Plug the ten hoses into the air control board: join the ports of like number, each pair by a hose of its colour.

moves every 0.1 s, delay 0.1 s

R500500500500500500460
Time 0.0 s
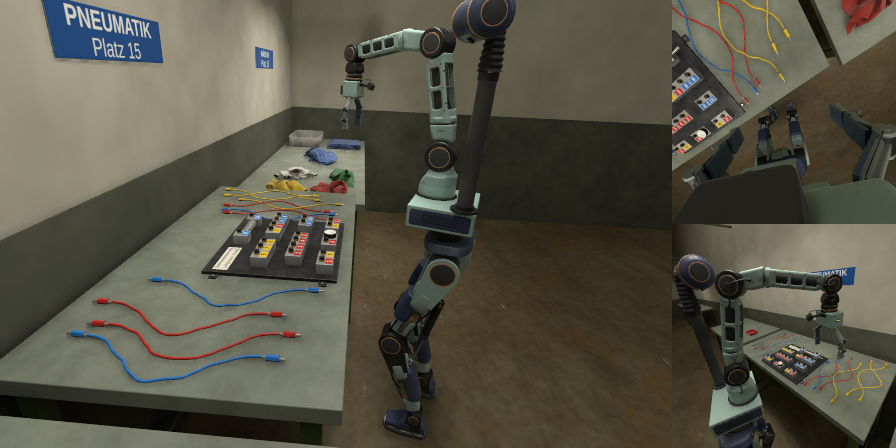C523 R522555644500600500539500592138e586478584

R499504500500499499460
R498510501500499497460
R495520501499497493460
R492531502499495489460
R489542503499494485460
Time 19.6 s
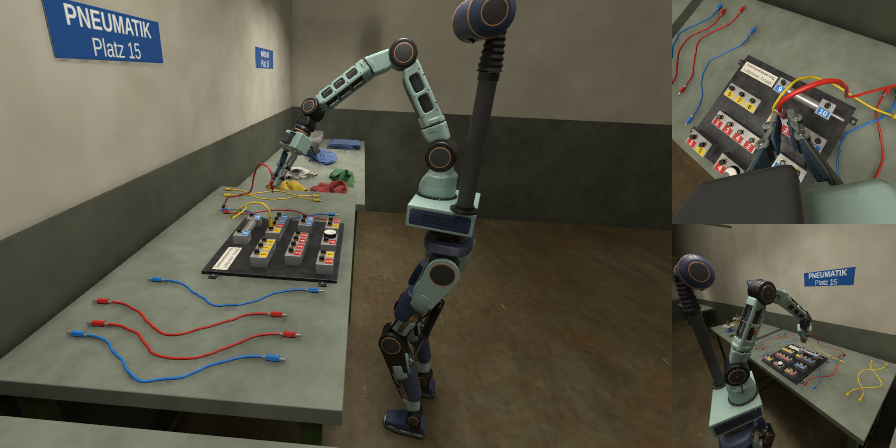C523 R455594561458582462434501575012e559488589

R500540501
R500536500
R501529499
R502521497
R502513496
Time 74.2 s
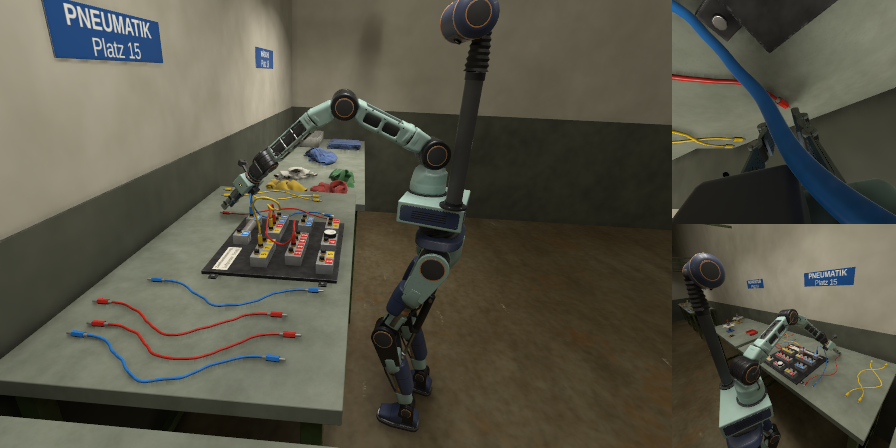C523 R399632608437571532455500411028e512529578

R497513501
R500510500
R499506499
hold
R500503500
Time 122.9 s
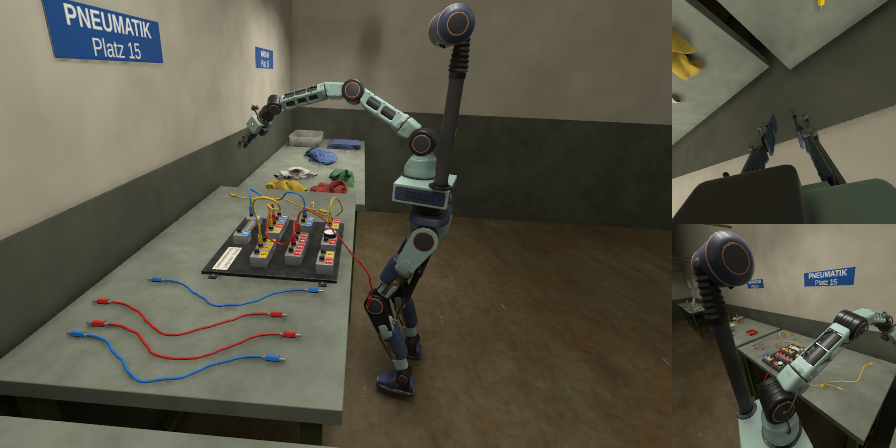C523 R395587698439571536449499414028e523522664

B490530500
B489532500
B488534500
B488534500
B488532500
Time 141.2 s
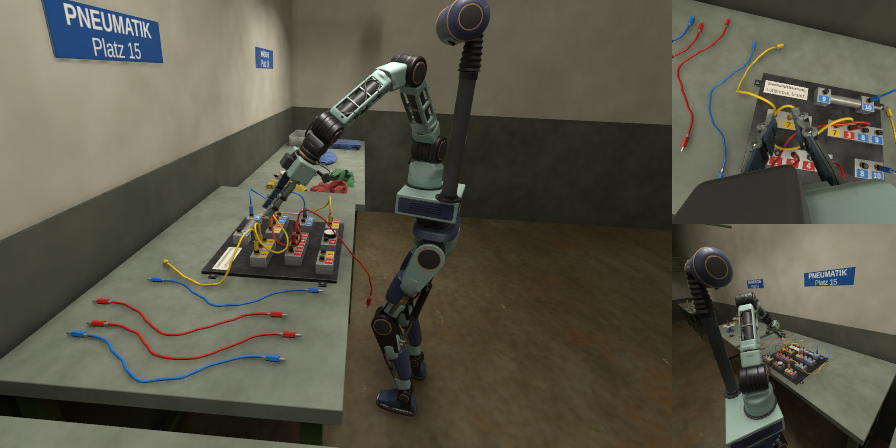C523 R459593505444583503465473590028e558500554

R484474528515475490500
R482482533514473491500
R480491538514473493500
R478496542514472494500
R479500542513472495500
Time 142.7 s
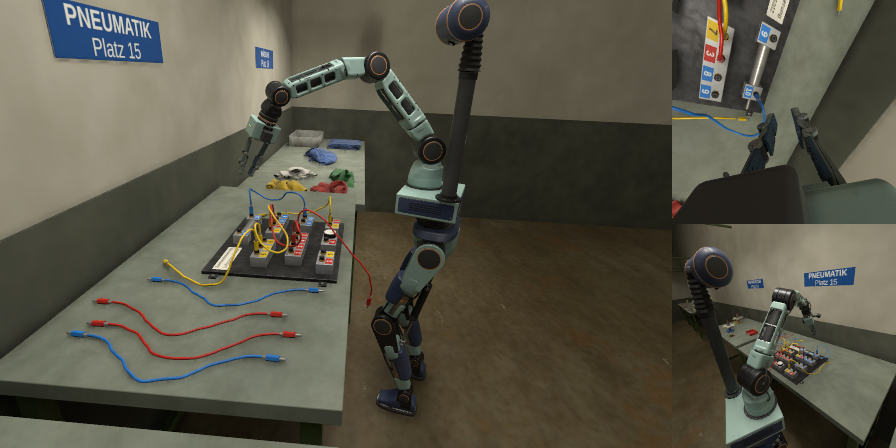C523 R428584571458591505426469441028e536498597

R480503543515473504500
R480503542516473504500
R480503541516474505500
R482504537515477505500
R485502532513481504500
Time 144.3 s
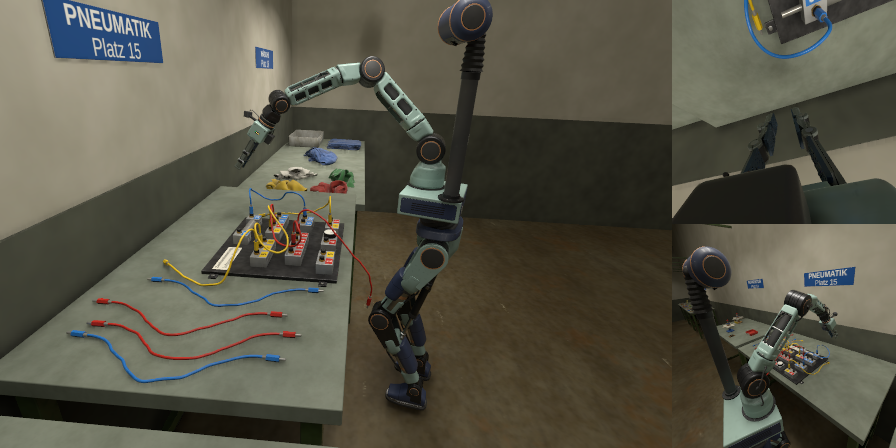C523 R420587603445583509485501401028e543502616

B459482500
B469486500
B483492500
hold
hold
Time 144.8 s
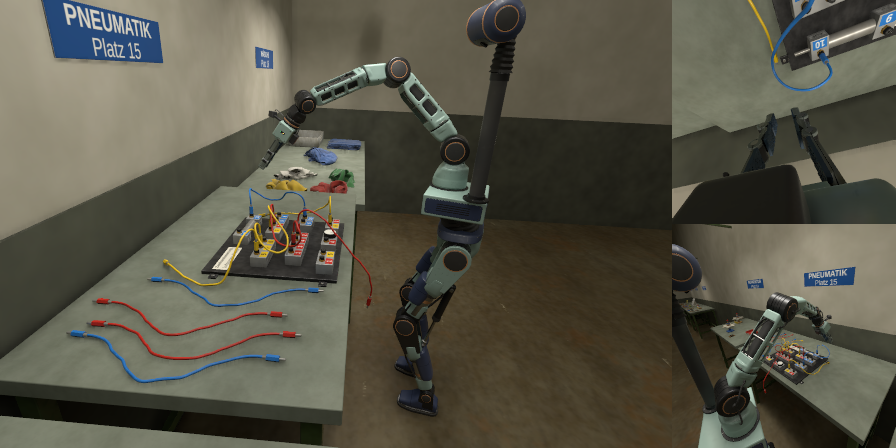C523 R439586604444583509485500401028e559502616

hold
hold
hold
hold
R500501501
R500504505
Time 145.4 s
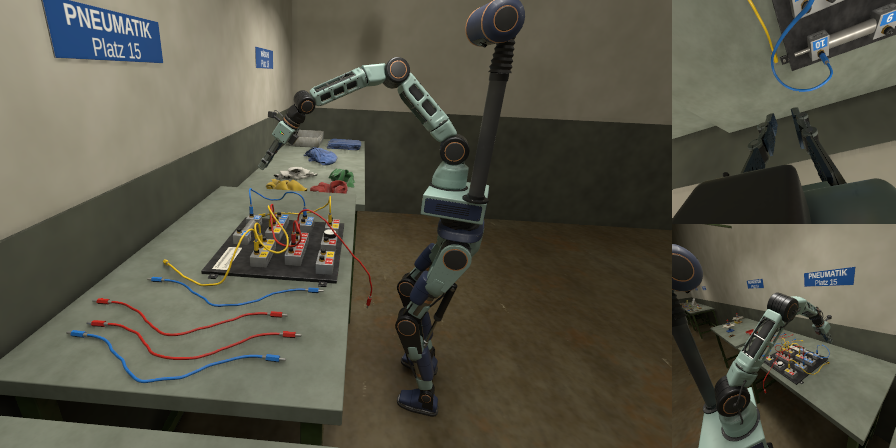C523 R438587604445583508485500401028e558502616

R501509510
R501518518
R501526524
R501536527
R502545525
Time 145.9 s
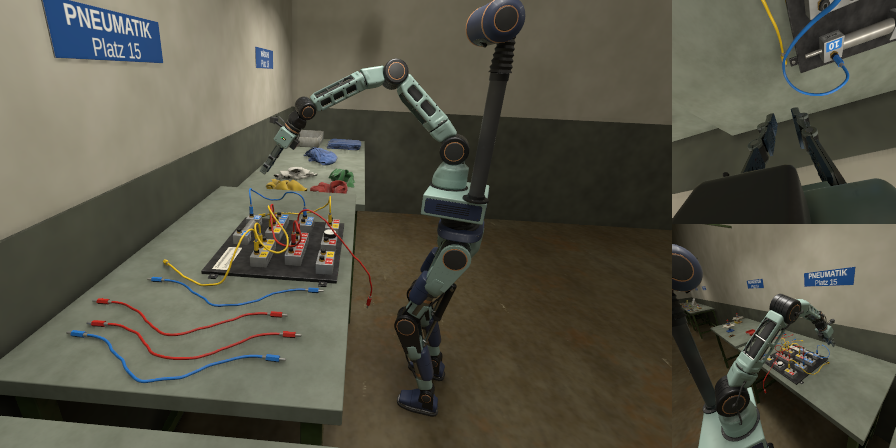C523 R439594611445583509485501401028e557503620

R501552519500499500500
R501552511
R501545500
R500533490
R499521480500500500500
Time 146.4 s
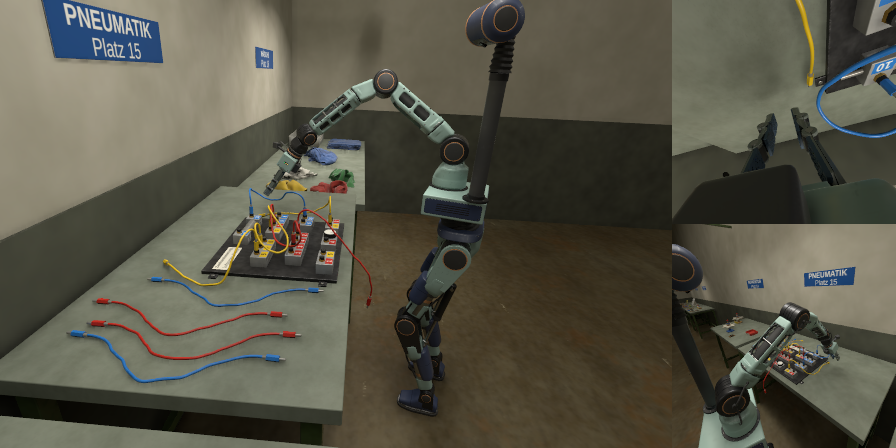C523 R439622618445583508486500401028e548514620

R498512474
R498508472
R498505475
R499503481
R500501489
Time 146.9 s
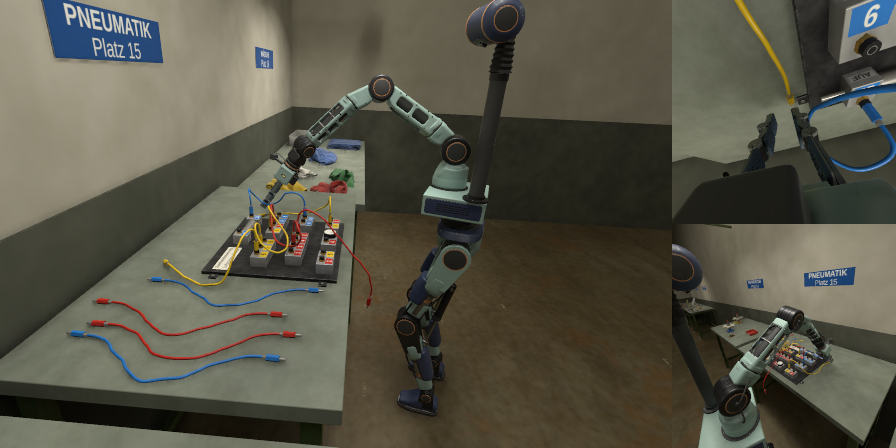C523 R438628605445583508486500401028e545516610

hold
hold
hold
R500500500
hold
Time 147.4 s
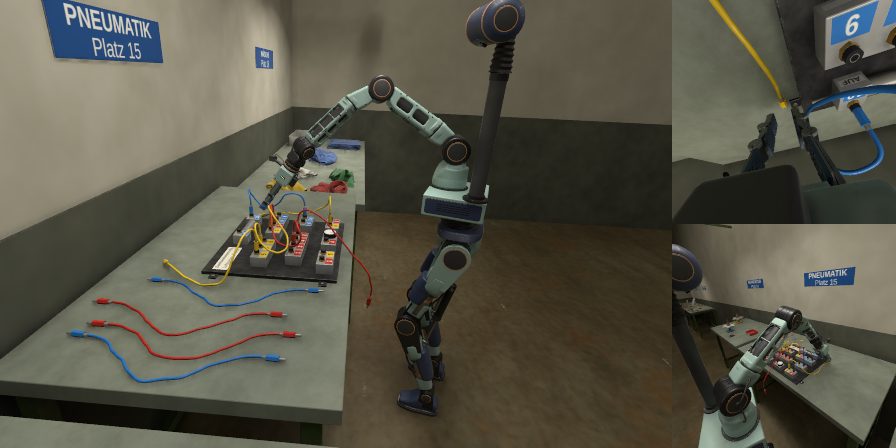C523 R438628603445583508486500401028e545516609

hold
R499501499
hold
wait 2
R497503501
R494507501499501499500
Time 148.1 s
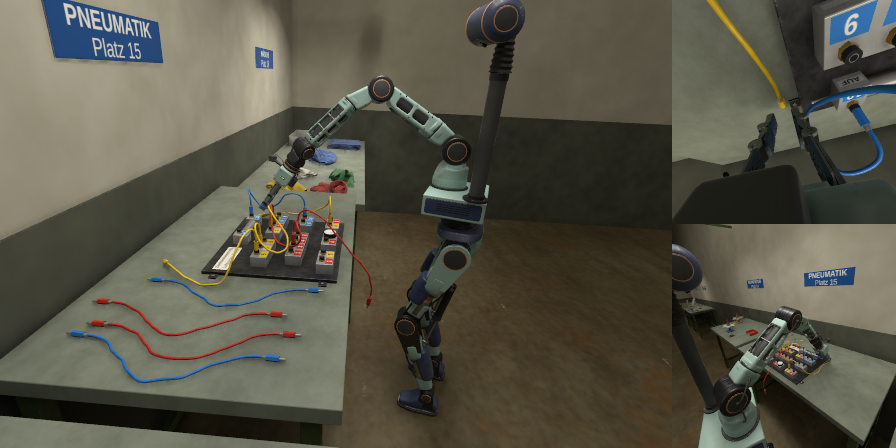C523 R437628603445583508486500401028e545517609

R492512501
R491514501500501499500
R496514501
R500512500
R502508500
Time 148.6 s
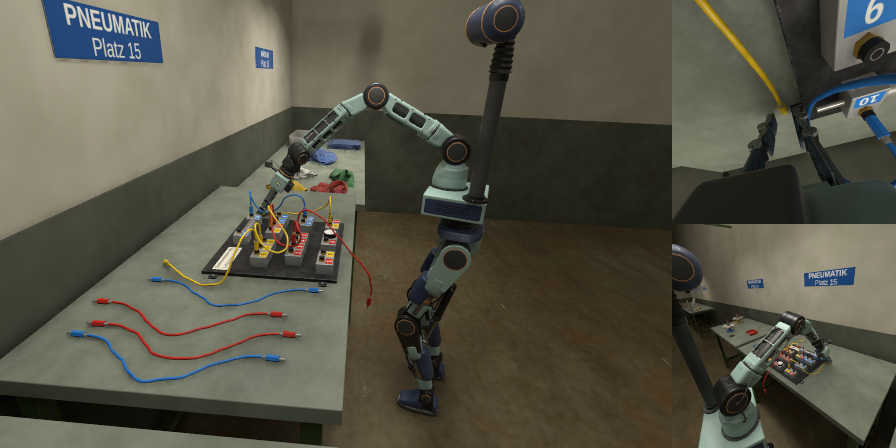C523 R434635604447584508485500401028e541523611

R502506499
hold
R500501500
hold
hold
R500500500500500500472
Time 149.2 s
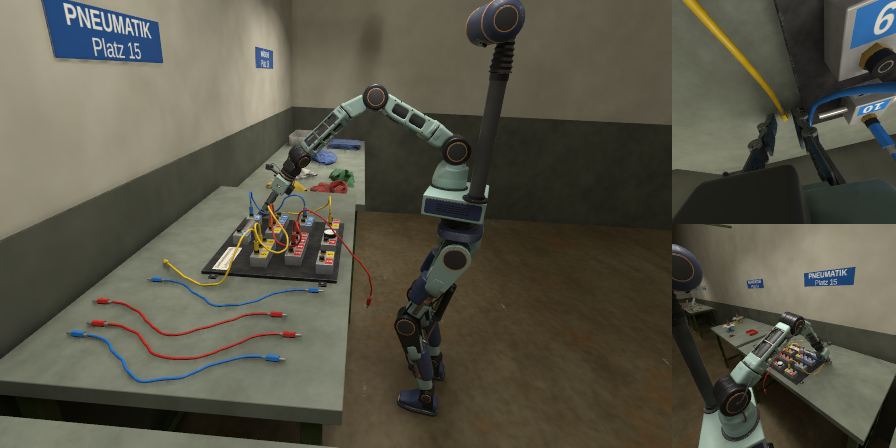C523 R435637604446584508485500401028e540524609

hold
hold
hold
hold
hold
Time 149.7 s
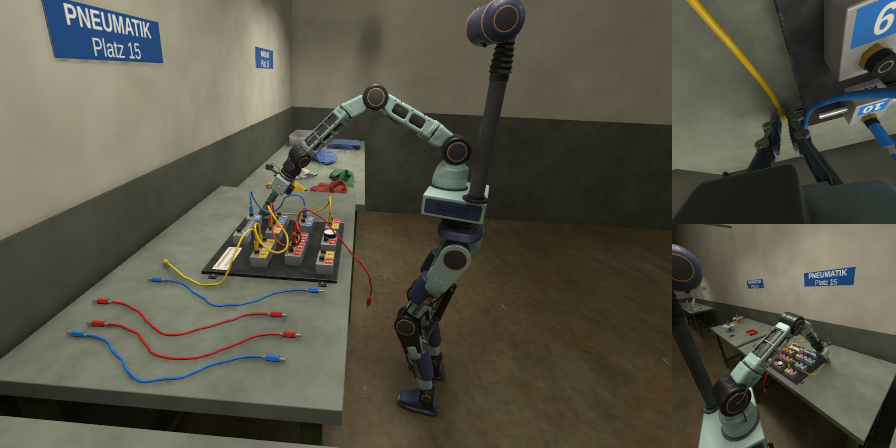C523 R435637604446584508485500401012e540524609

hold
hold
hold
hold
R500495504
R501489510
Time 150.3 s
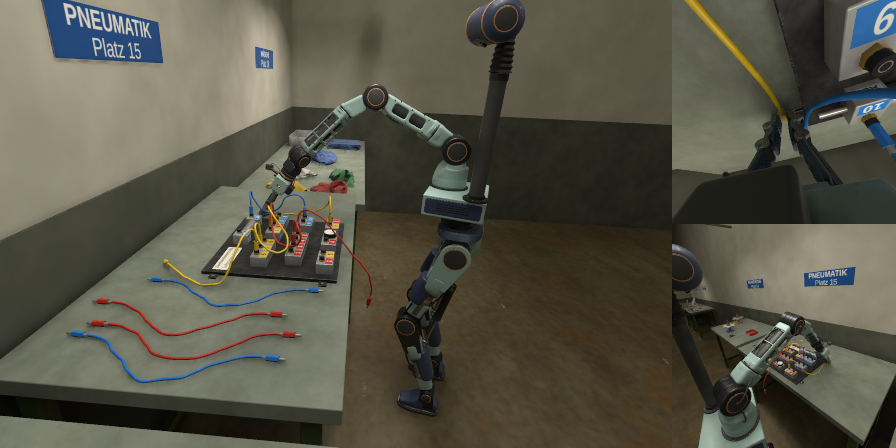C523 R435636604446584508485500401012e541523610

R501483521
R502479529499501500500
R503473532496503500500
R503466528492506500500
R502456515487511499500
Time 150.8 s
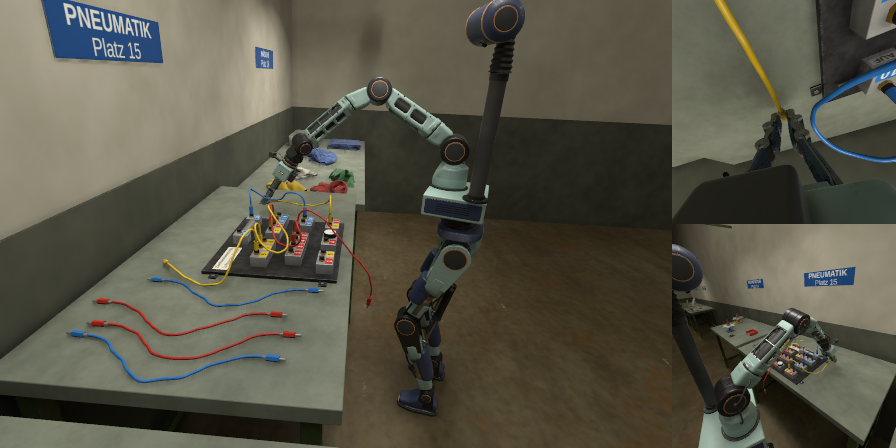C523 R436625617446584507481496402012e545518620

R502449501482516498500
R503446489479519497500
R504448482477521496500
R505457473476521495500
R506468463476521494500
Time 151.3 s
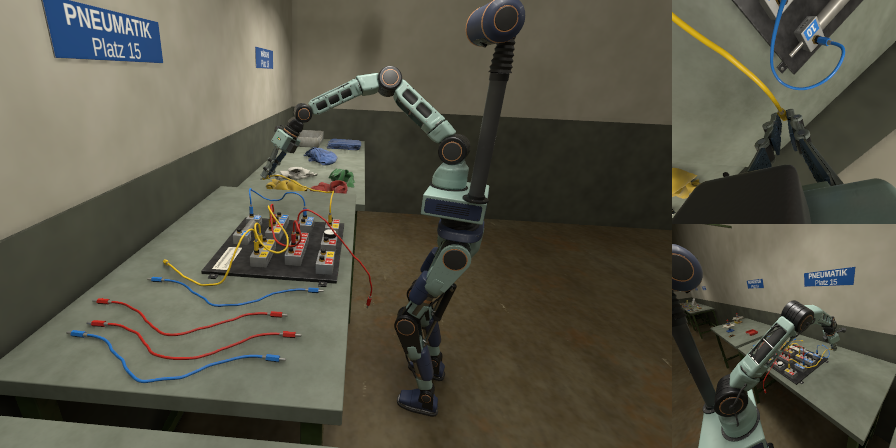C523 R438597614449586493450464421012e555509630

R508481452476522493500e503490484
R511493445477522492500e501492480
R512499440478522491500e500495482
R512500440478522490500
R512500439477522489500
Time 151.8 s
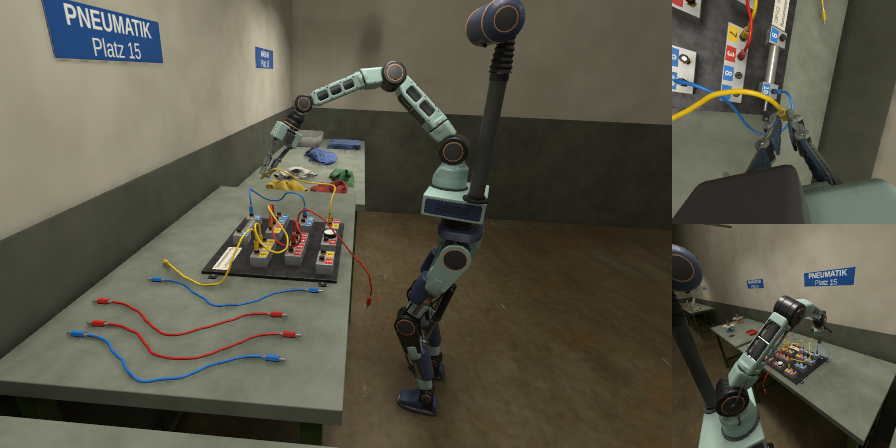C523 R443590585454585474420448470012e557505623

R512501440478521489500
R512500439478521487500
R512500440478521486500
R512500439478521485500
R512499440479520485500
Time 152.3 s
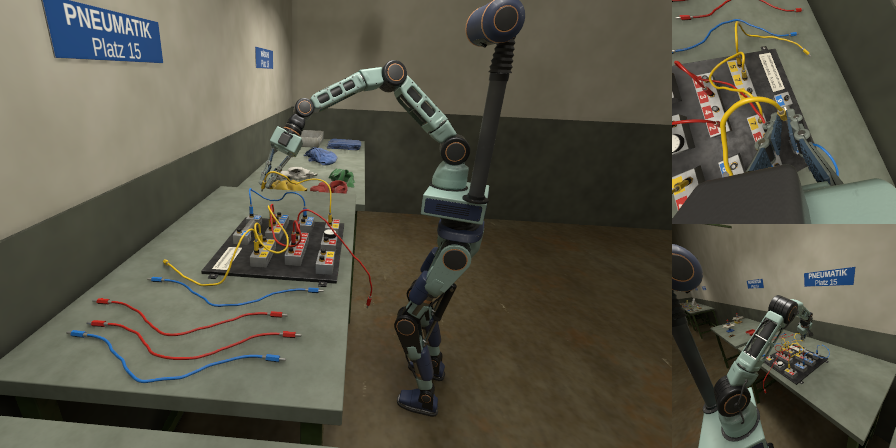C523 R449590548460580455409471530012e554505610

R510497447482517486500
R509495454484514487500
R507495467488510491500
R504496481493507495500
R502498492496503497500
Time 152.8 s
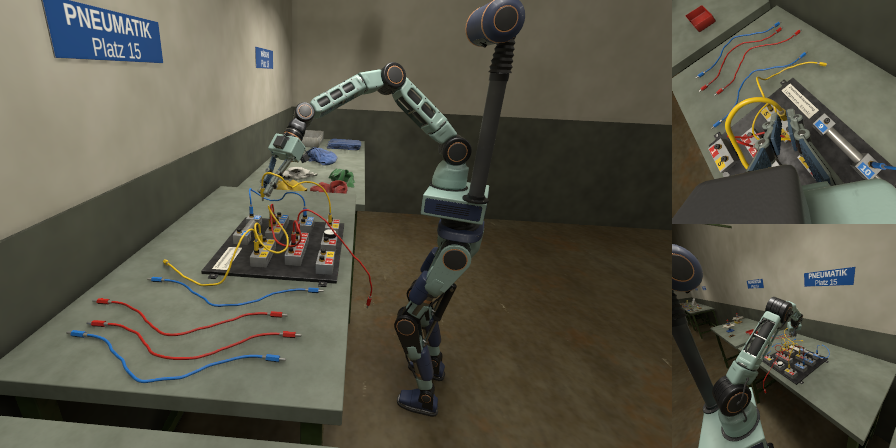C523 R453588526462574444417499556012e552507603

hold
hold
R500500500
hold
R500501500
R500507500
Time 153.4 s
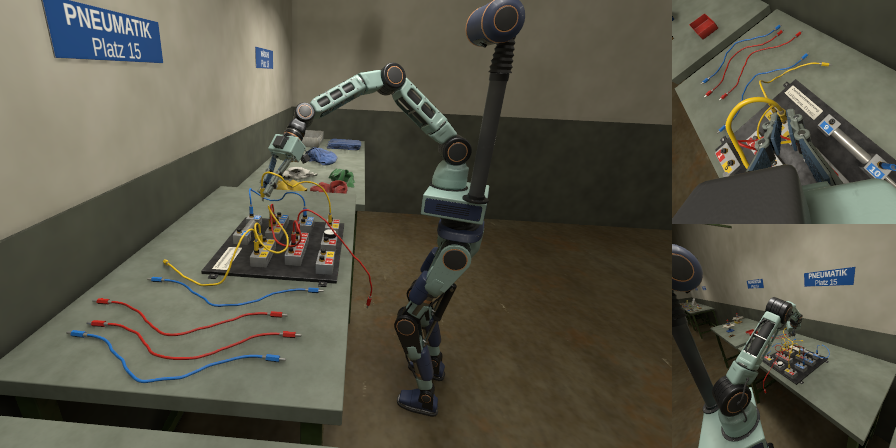C523 R453588526463574443417501556012e552507604

R500515500
R500528500
R500538500501501501500
R500542500
R500541500
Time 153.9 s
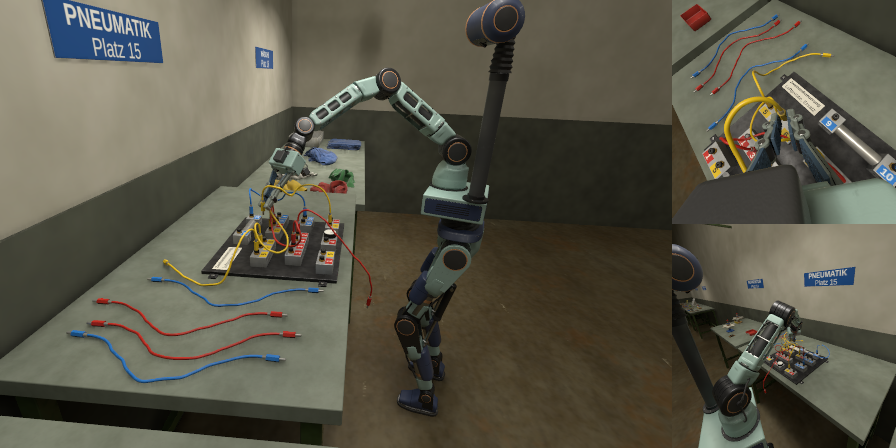C523 R453604525462574444417500556012e547513604

R499532500
R500521500
R501512500
R501507500
R500504500
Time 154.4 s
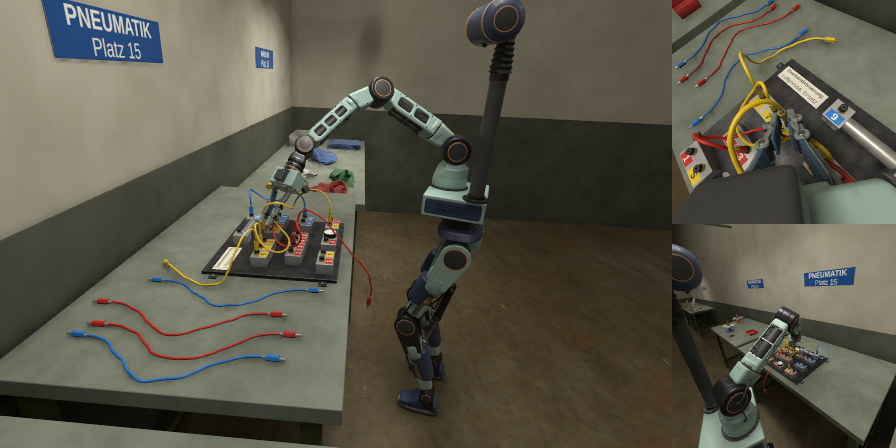C523 R453615525462574444417500556012e543519605

hold
hold
hold
R499506502497500501500
R499512504494500502500
R499512504495500502500
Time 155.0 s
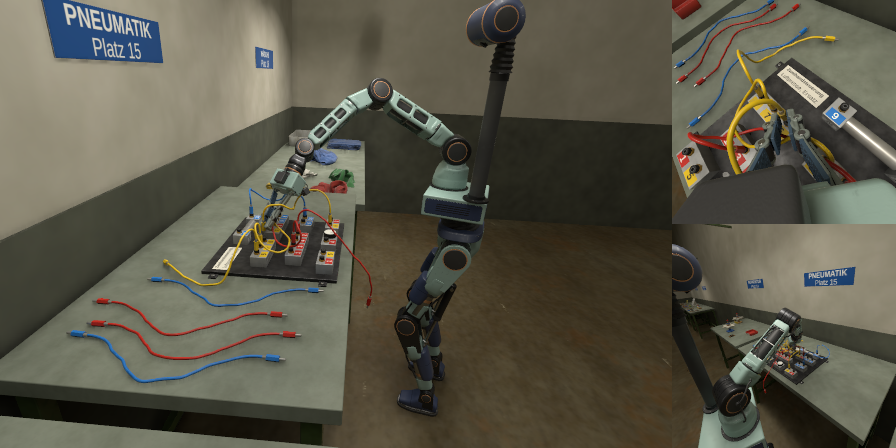C523 R453617526461572443417500556012e542520606

R499508502
R500507500
R500509500
R500511500
R500512499
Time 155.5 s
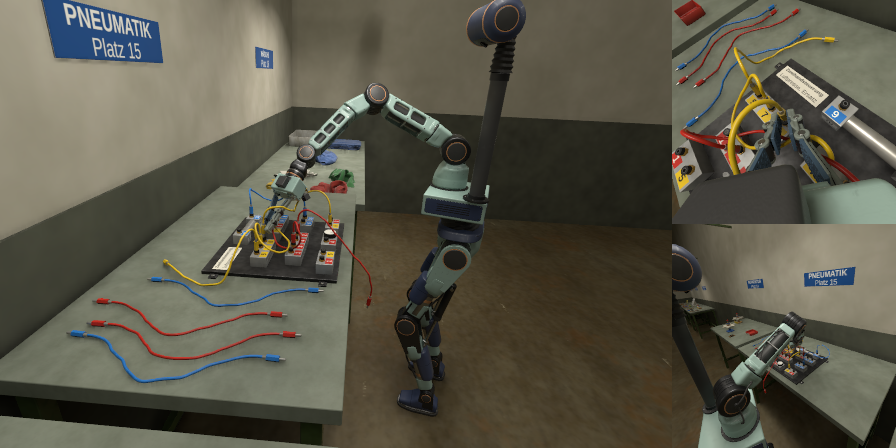C523 R452620527459569440417500556012e540525613

R500513499502500498500
R500514499
hold
hold
R500508500
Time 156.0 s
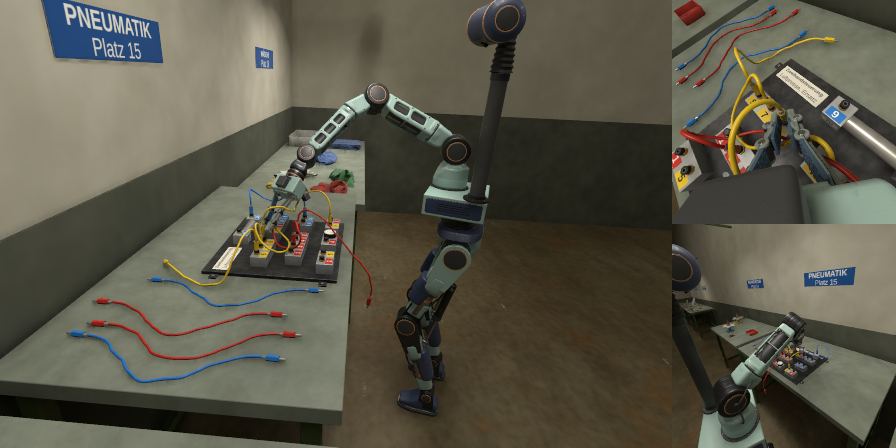C523 R452620527459569440417500556012e540525612

R500502500501500499500
R500498500
R500495500500500499500
R500494499
R500496500
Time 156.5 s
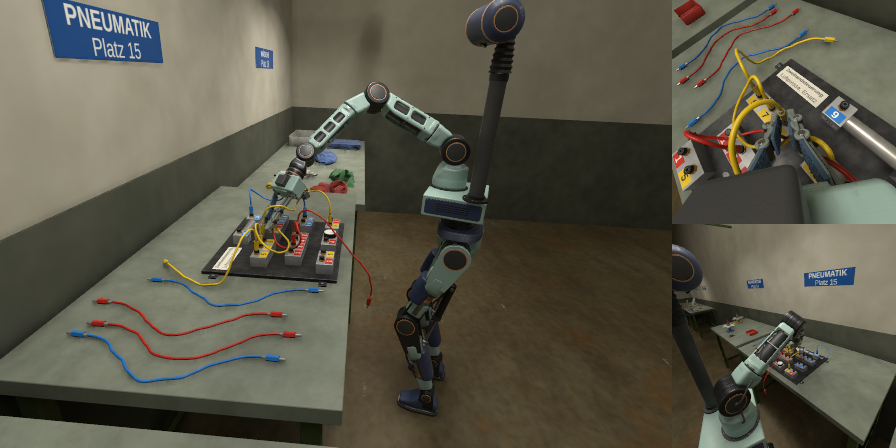C523 R452618526460570441417501556012e541524612

hold
hold
hold
R500501499502500498500
R501500499504500497500
R501501499
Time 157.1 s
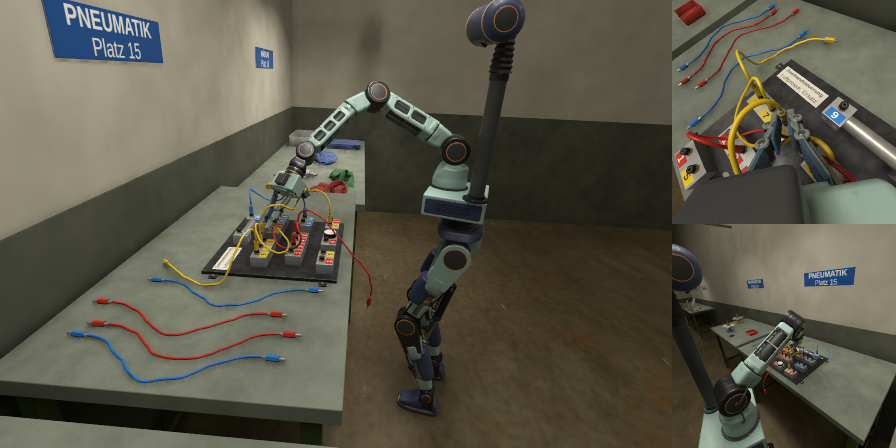C523 R452618526461571441417501556012e541523610

R500503500
R500505500
R500506499
R500506499501500500500
R500505500
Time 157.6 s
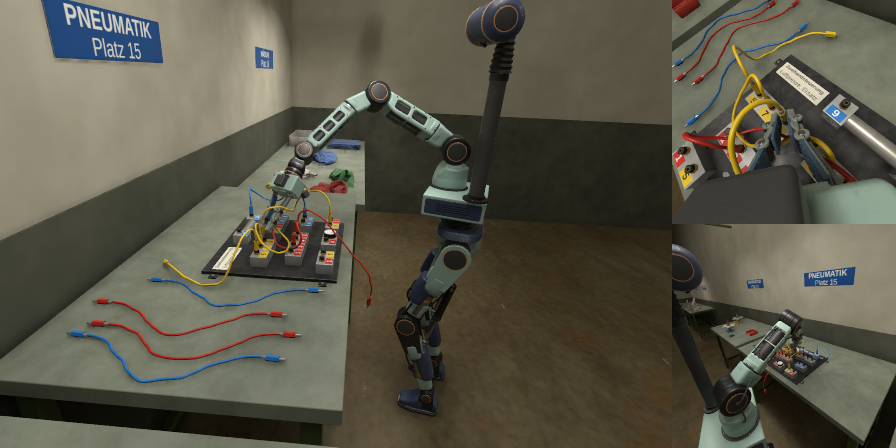C523 R452620526462573443417501556012e541523608

R500505501501500499500
R500505501
hold
R500505501
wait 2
R500509500
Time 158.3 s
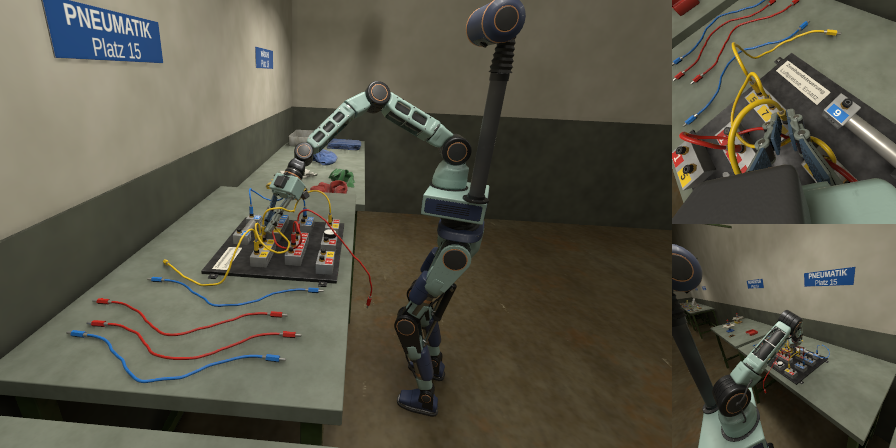C523 R453620526463573443417501556012e541523607

R500513500
R500516499502500499500
R500517499
R500519499502500498500
R500521500
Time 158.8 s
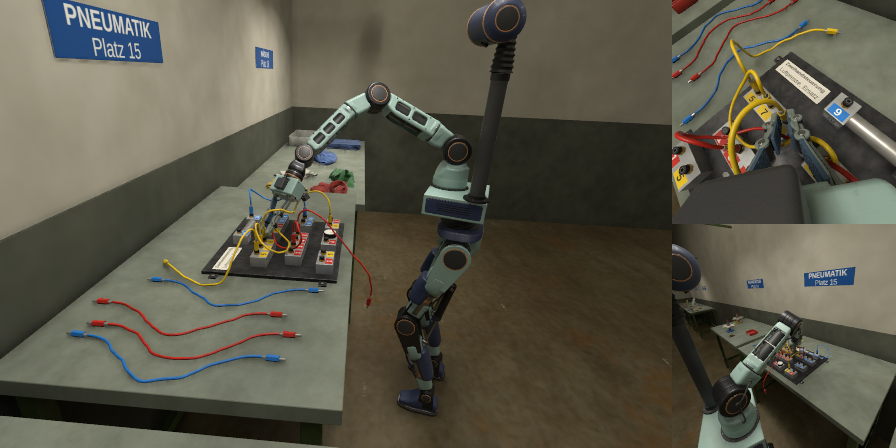C523 R453622526462573444417500556012e540524606

R500522499
R500523499
hold
R500521500
R500512500502500498500
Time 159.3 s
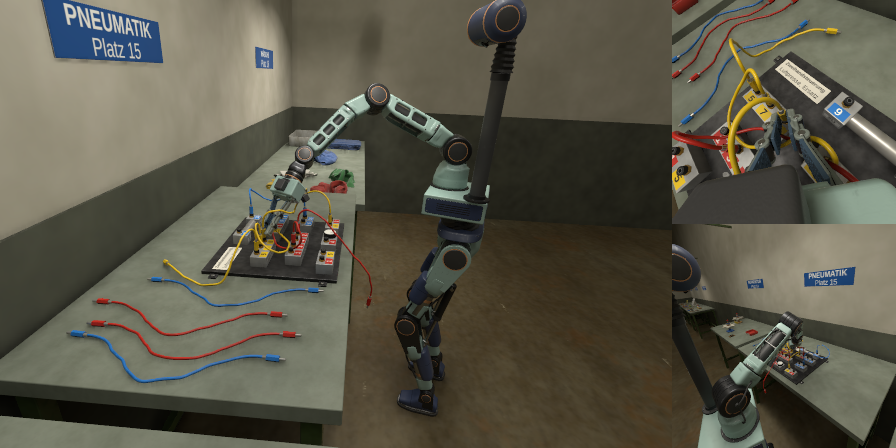C523 R452623526462573443417500556012e539525607

R500505500501500498500
R501501500500500499500
R501499500
R501498500
hold
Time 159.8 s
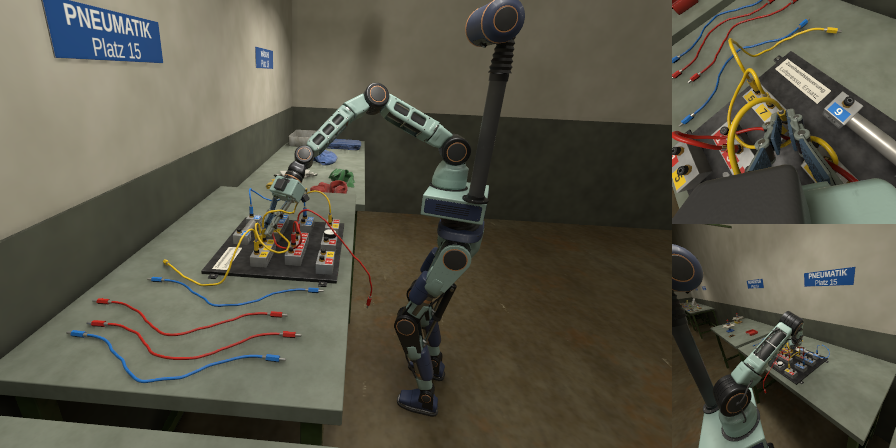C523 R452623526462573443417501556012e540524608

hold
R501501501499500500500
R500504501498500501500
R500509500
R500514500501500499500
R500518500
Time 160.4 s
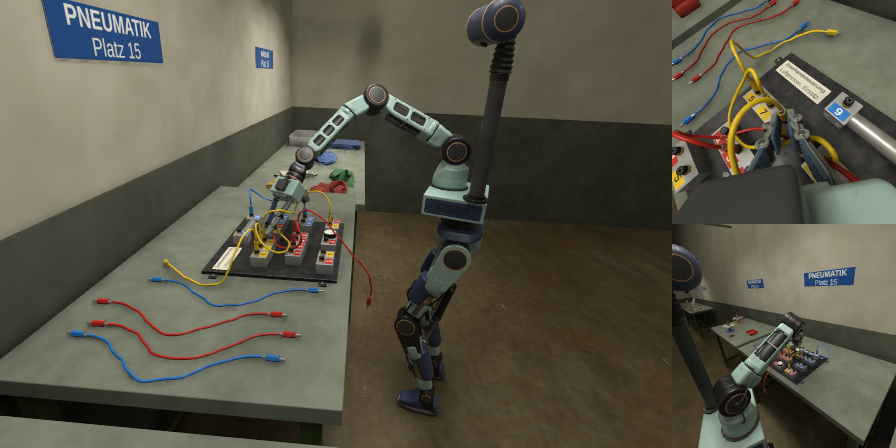C523 R453623526461571442417500556012e539526609

R500521500503500498500
R500522500
hold
hold
R500519500
